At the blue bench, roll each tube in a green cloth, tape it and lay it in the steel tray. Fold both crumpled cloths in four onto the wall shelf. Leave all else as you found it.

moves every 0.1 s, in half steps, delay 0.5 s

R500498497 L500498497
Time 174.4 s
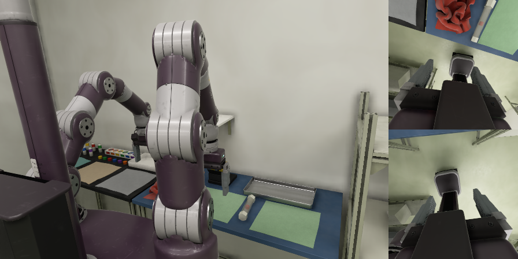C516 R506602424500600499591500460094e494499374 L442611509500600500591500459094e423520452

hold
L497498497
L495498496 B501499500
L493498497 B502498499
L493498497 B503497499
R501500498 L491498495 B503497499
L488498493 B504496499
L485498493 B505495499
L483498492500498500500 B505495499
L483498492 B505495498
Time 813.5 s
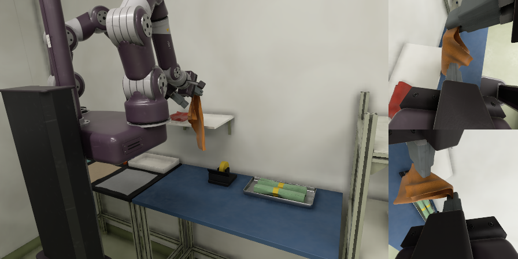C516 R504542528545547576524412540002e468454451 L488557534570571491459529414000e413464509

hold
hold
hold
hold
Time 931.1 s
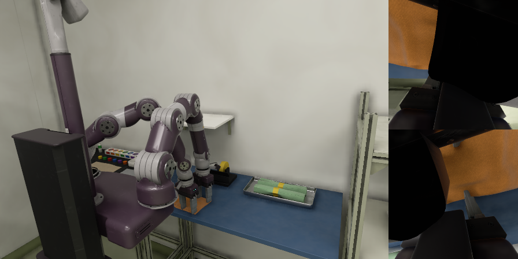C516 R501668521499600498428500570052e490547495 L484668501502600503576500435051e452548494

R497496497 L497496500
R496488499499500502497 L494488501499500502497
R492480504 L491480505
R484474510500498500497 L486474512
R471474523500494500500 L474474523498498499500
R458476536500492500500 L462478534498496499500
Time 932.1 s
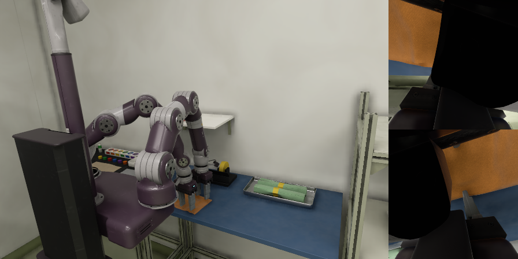C516 R499664522498600497427501569046e488545495 L482664503502600502576500435048e450544495

R463508530502494501500 L469508529
R474506520502496501500 L475508521502498501500
R487502510 L487504510
R495500503
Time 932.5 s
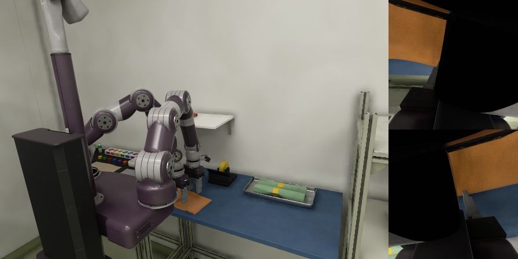C516 R488662533498600498423500564046e480545498 L472662512502600501578499437045e445540503

L498498499
hold
hold
hold
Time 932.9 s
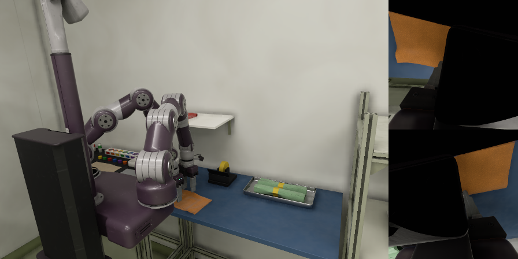C516 R483663537498600497421500562046e477547501 L467663517501600501579499439045e443540507

R500498497
hold
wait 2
R498506499 L498506499
R498512499 L497512500
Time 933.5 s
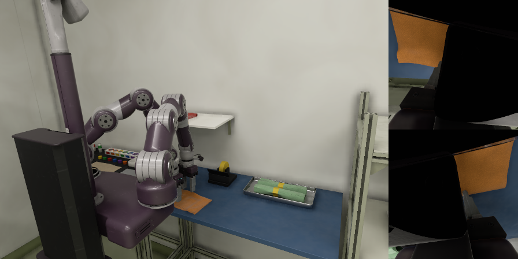C516 R483663538498600498421500562046e476548501 L467663517501600501579500439045e443540507

R498516499 L497516500
R500514500 L500514500
R500510500 L498510499
R500506497 L498506499
R498504496
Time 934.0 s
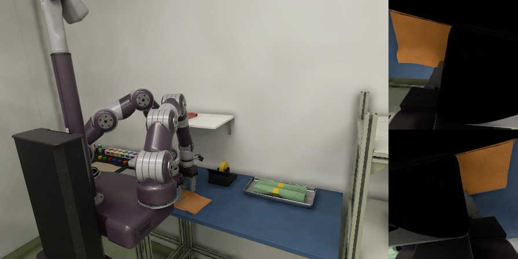C516 R483664538498600498421500562046e477548501 L466664517501600501579500439045e444541507

hold
hold
R498498499
hold
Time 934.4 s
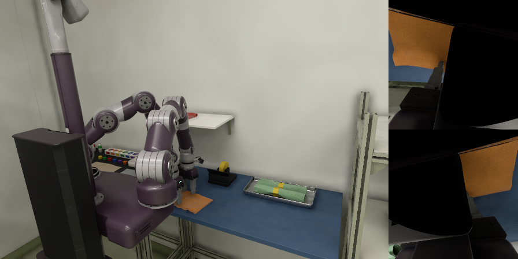C516 R483667538498600498421500562046e477550502 L466667517501600501579500439045e445543508

R498500499 L498500499
R498504499 L498502499
R498504499 L498504499
R500504500 L498504499
R498506499 L498506499
R498504499500500500494 L498506499500500500495
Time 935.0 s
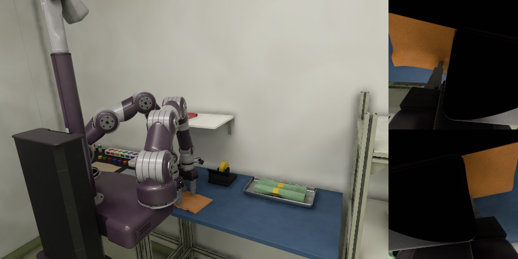C516 R483668537498600498421500562046e477551502 L466668517501600501579500439045e445544508

L498504499
hold
hold
R500504500500500500495 L498504499500500500495
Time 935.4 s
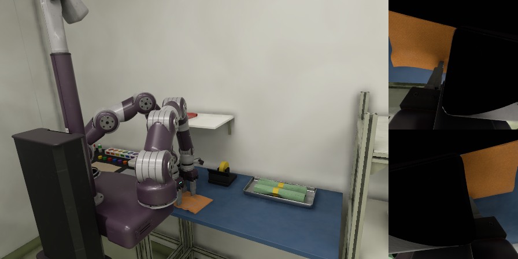C516 R483668537498600498421500562046e477551503 L466668517501600501579500439045e445544508

hold
R498504499500500500495 L498504499500500500494
hold
R498504499502500501494 L498504499500500500495
hold
